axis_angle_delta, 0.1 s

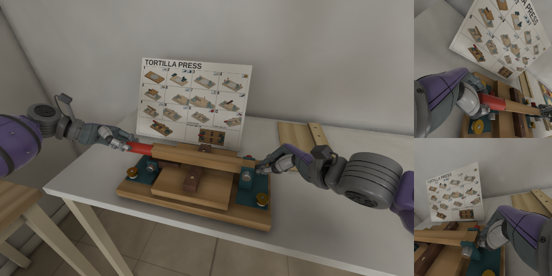R 548 -22 97, 2 76 -65, 100 -3 0, 0, tips 13 38 125, 17 47 124, 7 44 71, -10 41 63. L 544 348 95, -14 -94 -30, -86 -3 50, 23, tips 13 -27 124, 23 -65 125, 7 -66 125, -10 -43 56. Base. Camera 178 22 444, 78 20 -59, 25 -97 0

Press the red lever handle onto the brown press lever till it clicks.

right position: -0.3 1.2 0.1; rotation: 0.59 -0.02 0.80 1.2; thumb: 0.2 1.2 -0.3; index: 0.0 -0.4 -0.1; middle: 0.0 0.0 -0.2; ring: 0.0 0.0 -0.3
left position: -0.1 -1.4 -0.1; rotation: -0.52 -0.04 -0.85 1.0; gripper: 0.8; thumb: 0.7 -4.1 -2.1; index: -0.3 2.2 -0.9; middle: -0.1 2.3 -1.1; ring: 0.0 0.0 0.0
base: 0.0 0.0 0.0
